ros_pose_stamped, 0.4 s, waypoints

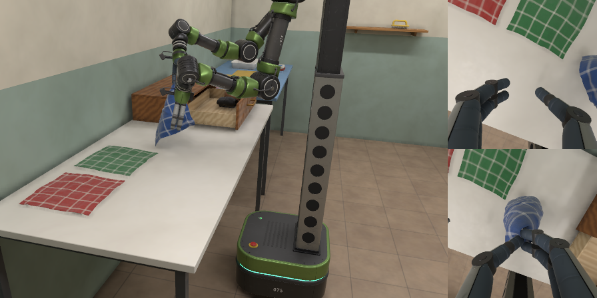R 525 218 288, 9 5 -99, 46 -89 0, 0, tips 0 -7 145, 12 5 146, -12 4 146. L 445 459 191, 20 6 -98, 31 -95 0, 42, tips 0 30 146, 12 -29 147, -12 -29 147. Base. Camera -32 1772 642, 20 -91 -37, -97 -22 3
right_pose: {position: {x: 0.5251, y: 0.2180, z: 0.2877}, orientation: {x: -0.971, y: -0.235, z: -0.049, w: 0.013}}
right_gripper: {position: 0.0000}
right_thumb: {thumb_x: 0.0000, thumb_y: -0.0068, thumb_z: 0.1447}
right_index: {index_x: 0.0115, index_y: 0.0055, index_z: 0.1461}
right_middle: {middle_x: -0.0115, middle_y: 0.0040, middle_z: 0.1461}
left_pose: {position: {x: 0.4449, y: 0.4590, z: 0.1911}, orientation: {x: -0.982, y: -0.154, z: -0.106, w: 0.016}}
left_gripper: {position: 0.0416}
left_thumb: {thumb_x: 0.0000, thumb_y: 0.0299, thumb_z: 0.1457}
left_index: {index_x: 0.0115, index_y: -0.0285, index_z: 0.1469}
left_middle: {middle_x: -0.0115, middle_y: -0.0292, middle_z: 0.1470}
base: {forward: 0.0000, left: 0.0000, turn_left: 0.000}

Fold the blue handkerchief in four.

right_pose: {position: {x: 0.5252, y: 0.2182, z: 0.2876}, orientation: {x: -0.971, y: -0.235, z: -0.049, w: 0.013}}
right_thumb: {thumb_x: 0.0000, thumb_y: 0.0030, thumb_z: 0.1397}
right_index: {index_x: 0.0115, index_y: -0.0024, index_z: 0.1426}
right_middle: {middle_x: -0.0115, middle_y: -0.0037, middle_z: 0.1426}
left_pose: {position: {x: 0.4447, y: 0.4589, z: 0.1911}, orientation: {x: -0.982, y: -0.154, z: -0.106, w: 0.016}}
left_gripper: {position: 0.0413}
left_thumb: {thumb_x: 0.0000, thumb_y: 0.0298, thumb_z: 0.1456}
left_index: {index_x: 0.0115, index_y: -0.0287, index_z: 0.1468}
left_middle: {middle_x: -0.0115, middle_y: -0.0293, middle_z: 0.1470}
base: {forward: -0.0001, left: -0.0005, turn_left: 0.000}
